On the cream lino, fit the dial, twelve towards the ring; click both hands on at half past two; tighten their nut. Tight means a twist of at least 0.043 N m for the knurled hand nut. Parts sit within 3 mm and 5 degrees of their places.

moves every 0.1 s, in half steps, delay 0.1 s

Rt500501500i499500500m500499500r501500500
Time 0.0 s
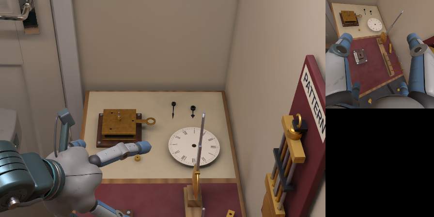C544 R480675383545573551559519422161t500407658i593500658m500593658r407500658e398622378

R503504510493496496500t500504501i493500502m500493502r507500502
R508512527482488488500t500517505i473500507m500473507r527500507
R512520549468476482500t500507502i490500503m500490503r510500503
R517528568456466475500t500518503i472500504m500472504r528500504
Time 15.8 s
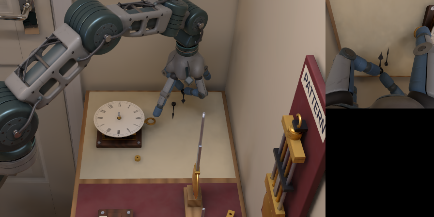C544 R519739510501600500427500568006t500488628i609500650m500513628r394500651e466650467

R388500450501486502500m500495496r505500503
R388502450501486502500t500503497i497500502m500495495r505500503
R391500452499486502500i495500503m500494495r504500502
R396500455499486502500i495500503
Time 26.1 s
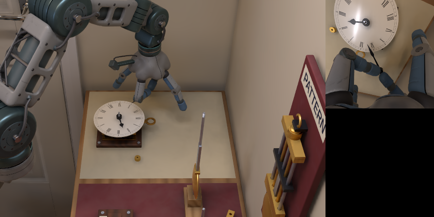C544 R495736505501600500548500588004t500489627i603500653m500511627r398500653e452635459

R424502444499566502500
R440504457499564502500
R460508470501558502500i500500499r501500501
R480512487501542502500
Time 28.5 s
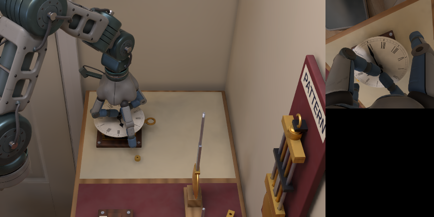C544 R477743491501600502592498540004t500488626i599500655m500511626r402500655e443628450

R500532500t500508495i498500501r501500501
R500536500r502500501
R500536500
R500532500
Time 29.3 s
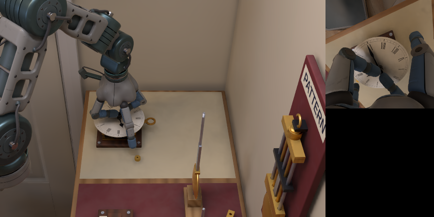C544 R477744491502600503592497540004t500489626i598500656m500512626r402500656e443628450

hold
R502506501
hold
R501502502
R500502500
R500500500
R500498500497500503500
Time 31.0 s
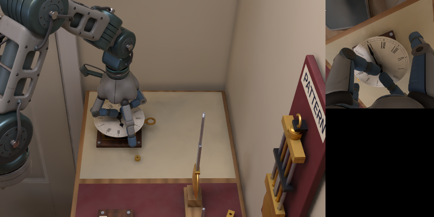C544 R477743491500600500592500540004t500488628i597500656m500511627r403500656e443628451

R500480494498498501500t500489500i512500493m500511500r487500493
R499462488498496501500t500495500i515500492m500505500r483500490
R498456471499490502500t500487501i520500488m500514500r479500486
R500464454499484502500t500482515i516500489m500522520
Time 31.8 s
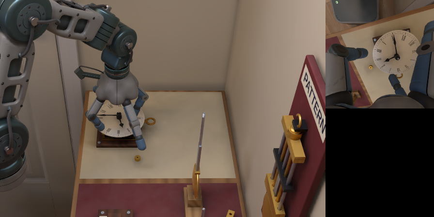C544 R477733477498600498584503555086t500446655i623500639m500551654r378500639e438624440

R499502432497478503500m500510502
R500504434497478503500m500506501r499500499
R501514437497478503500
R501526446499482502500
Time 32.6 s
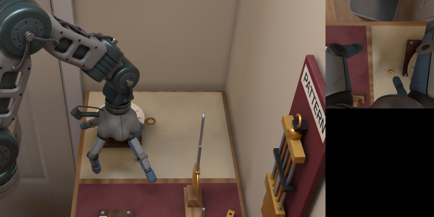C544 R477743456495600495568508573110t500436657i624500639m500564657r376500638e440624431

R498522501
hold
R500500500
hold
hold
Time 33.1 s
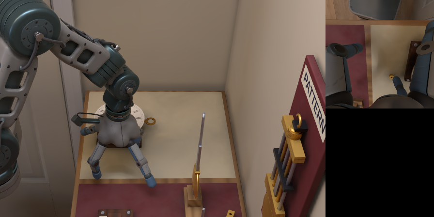C544 R477747456495600494568508573110t500436657i624500639m500564657r376500638e443626434

R500510500
R500520500
R502522499
R504516499
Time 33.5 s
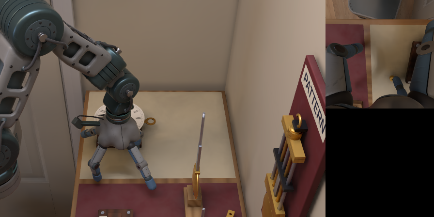C544 R477750456495600494568508573109t500436657i624500639m500564657r376500638e444627435

R511512489
R523510477m500503501
R527510470
R526508474497500503500m500503501
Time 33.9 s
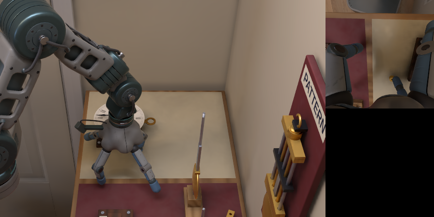C544 R480750454496600496567505574109t500436657i624500639m500563657r376500638e445628434

R521500488497490503500m500503501
R521494500499480502500t500507500m500494501
R523492514501472502500t500513500m500488500
R529492521502470499500
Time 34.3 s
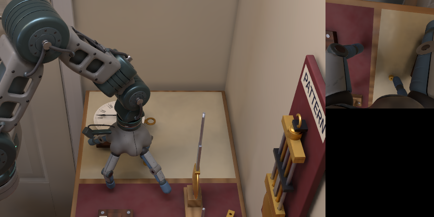C544 R485750453496600496559505580105t500439657i624500639m500563658r376500638e447629432

R532496524504472499500t500512500m500488500
R534498524505472496500t500512491m500488496
R534500524505472496500t500512485m500488489
R531502522505472496500t500513474m500489482
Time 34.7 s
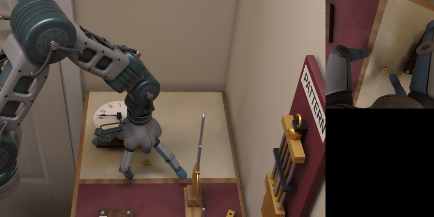C544 R492749458498600499540502591073t500456653i624500639m500547656r376500638e450631434

R521512515503474497500t500512478m500487473
R510518507501478498500t500511485m500488479
R505512503501488498500t500510495m500489487
R502504501t500506499m500490495
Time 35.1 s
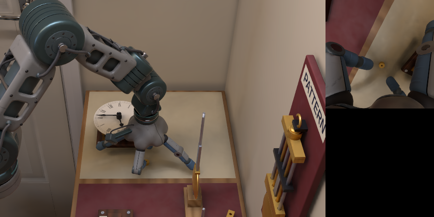C544 R496751461500600500524500597042t500471628i624500639m500532630r376500638e453633436

R500500500500500500500t500505500
Rt500501500m500499499
Rt500504498i499500501m500496497r501500502
R498496499t500501499i500500499m500499499r499500500
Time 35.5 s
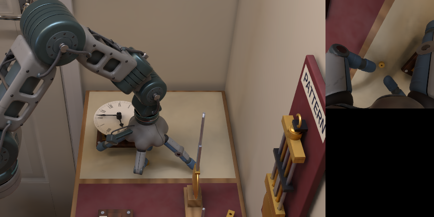C544 R496751461500600500523500597030t500477628i624500639m500525627r376500638e453633436

R498472501t500503498i499500501m500495497r503500503
R500442500t500499501i501500499m500499501r500500499
R500408500
R500390506m500501502
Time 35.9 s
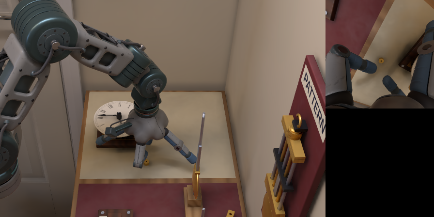C544 R496743461500600501523499597025t500478627i624500639m500522626r378500639e450631434

R494396531r499500499
R489418555r501500502
R490458559
R493492548r499500500
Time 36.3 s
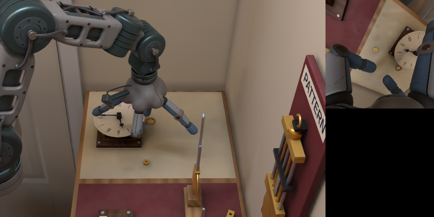C544 R494723468501600501523499597026t500477627i624500638m500522627r377500638e441624432

R495506526
R499502511
hold
hold
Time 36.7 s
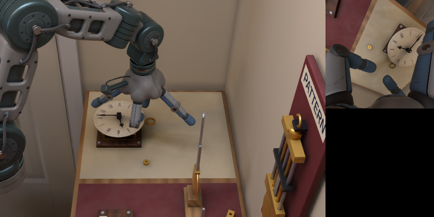C544 R493724473500600500523500597026t500477627i624500638m500522627r376500638e442624436

R503496482500496500500
R508498462500494500500
R513522449500494500500
R513552451500494500500
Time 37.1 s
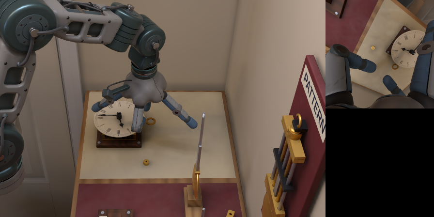C544 R495724468500600500521500598026t500477627i624500638m500522627r376500638e441624434

R507580467e530524496
R502592485500498500500
R499588498
R501574502
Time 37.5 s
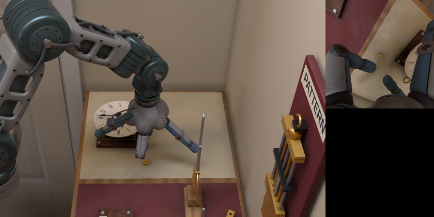C544 R496741462499600500518500598026t500477627i624500638m500522627r376500638e447629433

R500554500
R499536498
R500518500
hold
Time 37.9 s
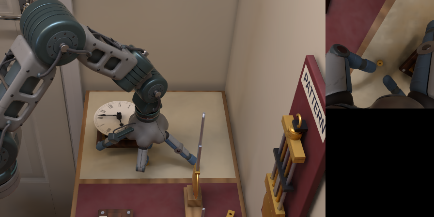C544 R496751462500600500518500598026t500477627i624500638m500522627r376500638e453634436

hold
hold
R498518501
R498536501
R500542500
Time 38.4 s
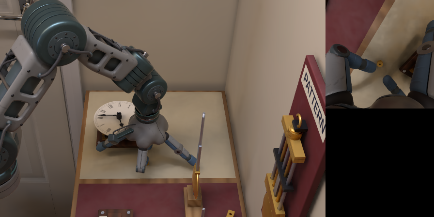C544 R496753462500600500518500598026t500477627i624500638m500522627r376500638e454635437

R500534500t500505500m500495500
R500520500
Rt500505500m500495500
Rt500505500m500495500
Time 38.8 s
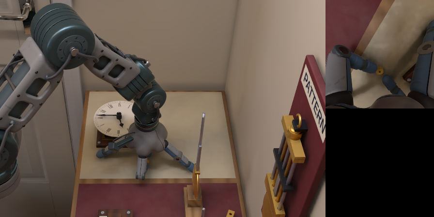C544 R496759462500600500518500598020t500481628i625500637m500519627r375500637e457638439

Rt500505500m500495500
Rt500505500m500495500
Rt500505500m500495500
Rt500503500m500495500
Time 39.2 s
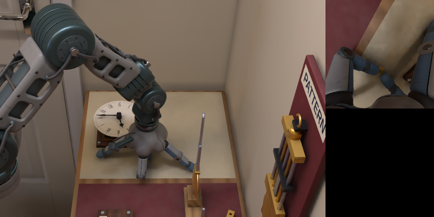C544 R496759462500600500518500598009t500487628i626500636m500514627r374500636e457638439

Rt500501498i498500502m500498498r502500502
Rt500502497i496500504m500497496r504500504
R498500499i494500506r506500506
R498490499t500502498i493500507m500497497r507500507
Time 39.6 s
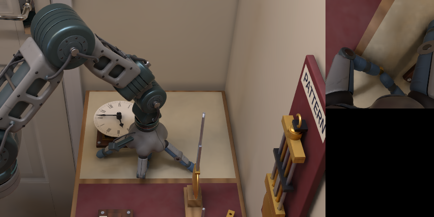C544 R496759462500600500518499598007t500487627i625500637m500513627r375500637e457638439

R499486498i493500507m500496497r507500507
R500480500t500503498i492500506r508500506
R500462500500498500500i493500505r507500506
R497444503500494500500i493500505m500495496r507500505
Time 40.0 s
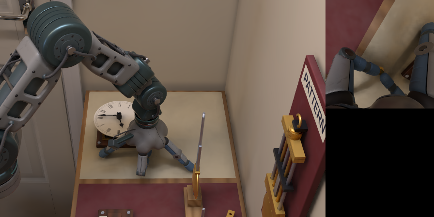C544 R496755462500600500518500598007t500487627i617500645m500514627r383500644e456636438

R491430513500474500500i493500505r507500505
R484426525500448500500t500503497i493500505r507500504
R477442536500424500500i493500505r507500504
R473464543498410501500i493500504r507500504
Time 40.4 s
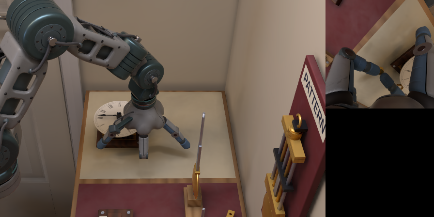C544 R494741466500600501491499600007t500488627i609500650m500514627r391500650e448630435

R470484548498404501500r508500504
R470494548500402500500
R469498544500402500500i497500501m500494495r506500503
R469500546500402500500i496500502r504500502
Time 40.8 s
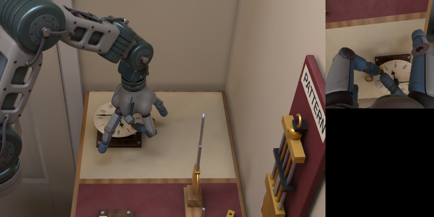C544 R487737476500600500428500570007t500488627i603500654m500514627r399500654e444628438

R468500548500402500500
R470500548500402500500i496500502
R471500544500408500500
R472502541500416500500e490508515
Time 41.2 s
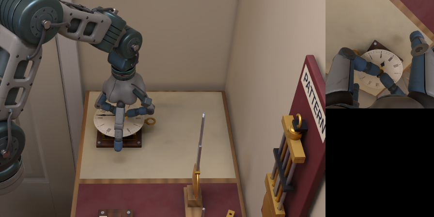C544 R481737486500600500400500505007t500487627i599500655m500513627r402500656e442628443

R479504529500438500500
R488506516500460500500
R496506509502480499500
R499502504
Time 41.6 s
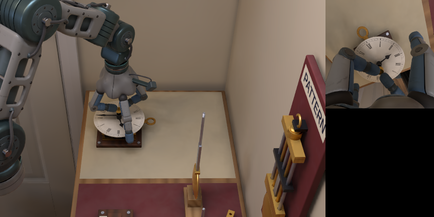C544 R477738491500600500406500465007t500487627i597500656m500513627r402500656e441629446

hold
hold
R500502500
R500506500
R500506500
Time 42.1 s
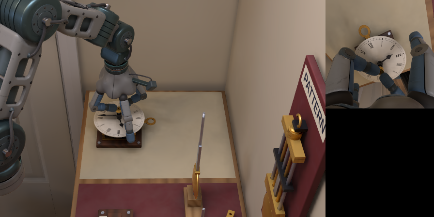C544 R477739491501600501407501464007t500487627i597500656m500513627r402500656e441629446

R500506500
R500506500
R500508500
hold
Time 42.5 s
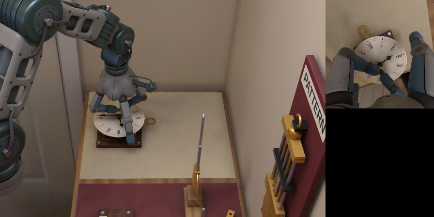C544 R477740491501600501407501464007t500487627i597500656m500513627r402500656e441630447

hold
R500500500500522500500m500494495
R500500500499550502500t500504497m500493494
R500500500499578502500
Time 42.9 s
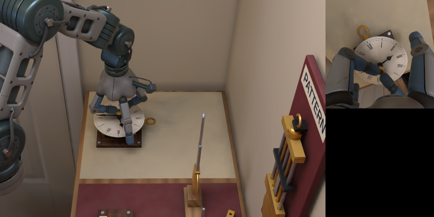C544 R477741492501600501405501470007t500487627i597500656m500513627r402500656e442630447

R500500500500600500500
R500500500499610498500
R500500500500612500500
R500500500500612500500
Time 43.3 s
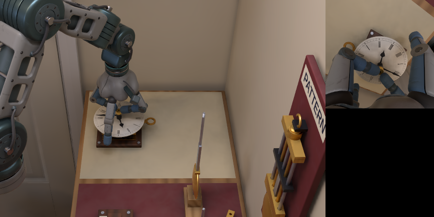C544 R477741491500600500407500536007t500487627i597500656m500513627r402500656e442629448

R500500500500612500500
R500500500498612501500
R500500500501612502500
R500500500500612500500
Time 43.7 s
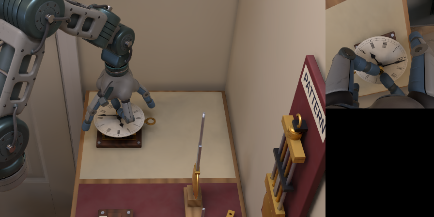C544 R477741491500600500463500593007t500487627i597500656m500513627r402500656e442629449

R500500500500612500500
R500500500500612500500e499500498
R500500500500610500500
R500500500500612500500
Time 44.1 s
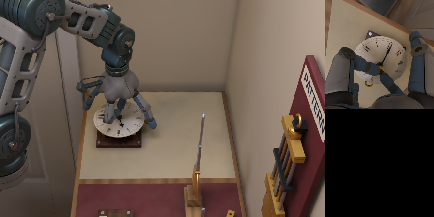C544 R477741491500600500543500590007t500487627i597500656m500513627r402500656e442628449

R500500500500612500500
R500500500500612500500
R500500500500612500500
R500500500500612500500
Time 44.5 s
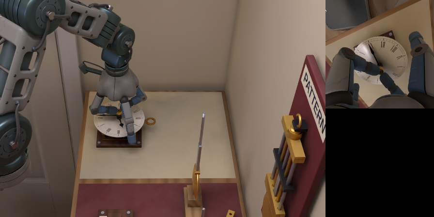C544 R477741491500600500595500530007t500487627i597500656m500513627r402500656e442628450

R500500500500612500500
R500500500500612500500e499500496
R500500500500612500500
R500500500500612500500
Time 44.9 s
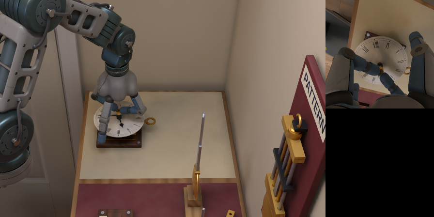C544 R477741491500600500587500450007t500487627i597500656m500513627r402500656e442627450

R500500500500612500500
R500500500499612498500
R500500500499608498500
R500500500500590500500
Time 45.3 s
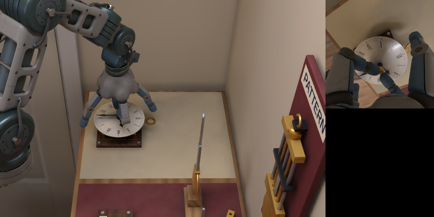C544 R477741491500600500522500402007t500487628i597500656m500513627r402500656e442627451

R500500500500566500500
R500500500500534500500
R500500500500512500500
hold
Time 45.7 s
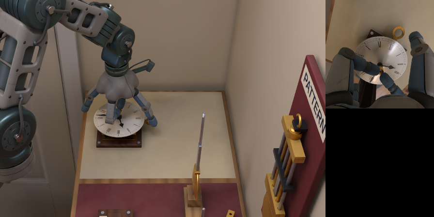C544 R477741491500600500473500404007t500487627i597500656m500513627r402500656e442626452

hold
Rt500503498m500495495
Rt500501499m500498498
Rt500499500m500501500
R500498500500496500500t500496500m500504500
R500498500500476500500t500495500m500505500
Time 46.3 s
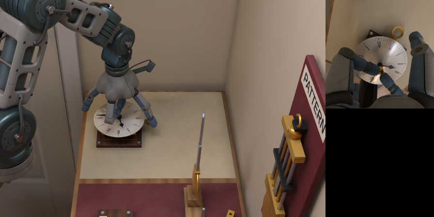C544 R477741491500600500472500404008t500487627i597500656m500514627r402500656e442626452

R499500498500452500500t500495500i510500495r490500495
R499500498500424500500i516500490r483500490
R500500500500402500500t500499500i520500487r482500489
R500500500500390500500i516500488r486500490
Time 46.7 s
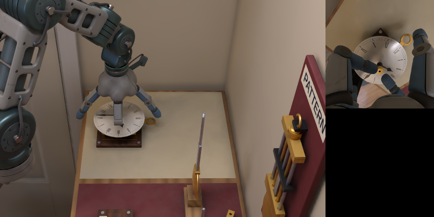C544 R477740491500600500514500401018t500481627i608500650m500518627r392500650e442626451

R502500499500388500500i512500491r489500491
R500500500500390500500r492500493
R498500501500390500500i504500497r494500495e500510492
R500500500500390500500i502500498
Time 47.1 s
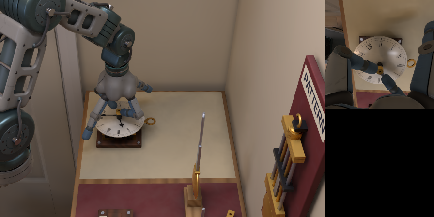C544 R477741491500600500582500443018t500482627i622500640m500518628r378500640e442627451

R501500498500390500500
R500500500500390500500i501500499
R500500500500388500500
R500498500500388500500
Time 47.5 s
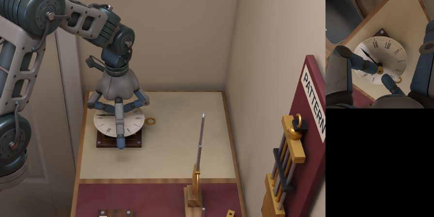C544 R477741491500600500598500520018t500482627i624500638m500518628r376500638e442628449

R500500500500390500500
R500500500500390500500
R500500500500390500500
R500500500500390500500
